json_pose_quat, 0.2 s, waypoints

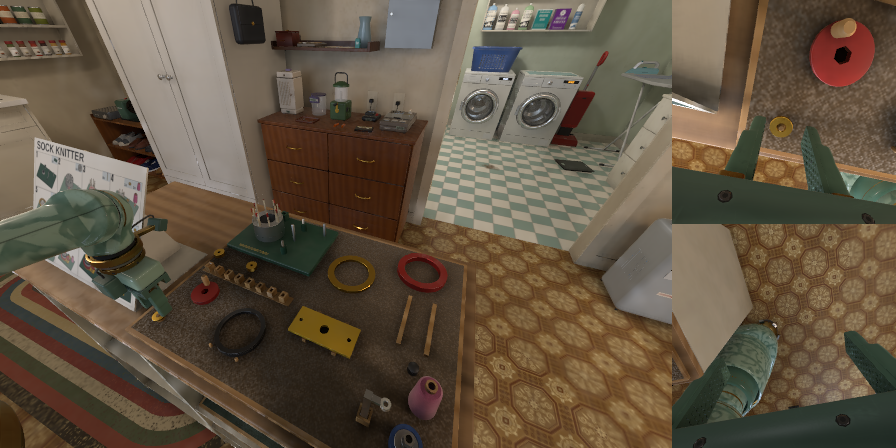R 401 -363 233, -1 0 -100, 0 -100 0, 110. L 322 472 52, 1 0 -100, 1 -100 0, 36. Base. Camera 197 36 469, 73 33 -60, 41 -91 0
{"right": {"position": [0.401, -0.363, 0.233], "rotation": [0.001, -1.000, 0.001, 0.004], "gripper": 0.110}, "left": {"position": [0.322, 0.472, 0.052], "rotation": [0.000, 1.000, 0.006, 0.003], "gripper": 0.036}, "base": [0.000, 0.000, 0.000]}

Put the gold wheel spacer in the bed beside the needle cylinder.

{"right": {"position": [0.402, -0.364, 0.232], "rotation": [0.000, -1.000, 0.000, 0.000]}, "left": {"position": [0.316, 0.474, 0.049], "rotation": [-0.001, 1.000, 0.004, 0.000]}}
